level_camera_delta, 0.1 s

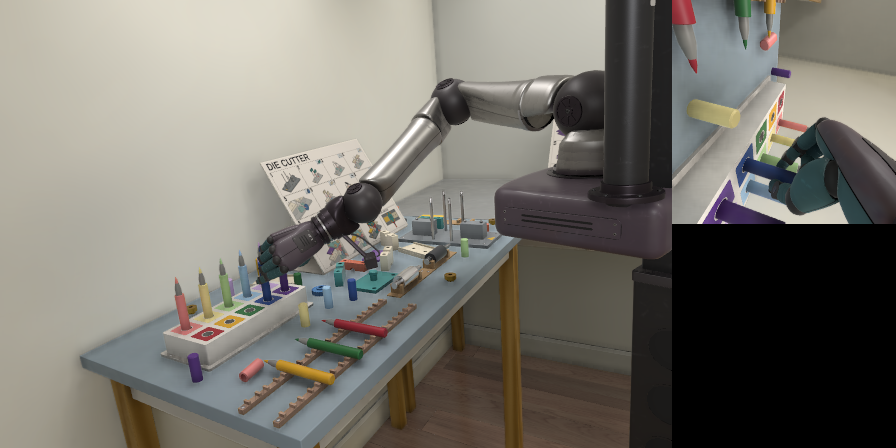R -176 328 938, -74 53 41, -49 -2 -87, 4, tips 16 33 124, 16 59 126, 6 45 63, -10 43 56, -22 42 51. Base. Camera 420, -3 25 97, 99 11 0

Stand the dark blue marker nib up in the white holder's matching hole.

R500507500500500500496t502512497i502489497m500500500r500500500l500500500
